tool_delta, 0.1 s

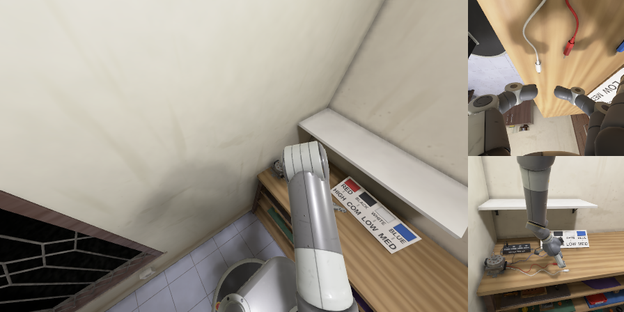R 473 874 249, 34 84 -42, 88 -12 47, 26, tips 0 -26 158, 30 125 157, 0 24 160, -30 124 157. Base. Camera 955, 0 78 62, 100 0 0

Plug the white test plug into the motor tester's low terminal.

R494490517503494495499t500499500i500499500m500500500r500500500 B500500500
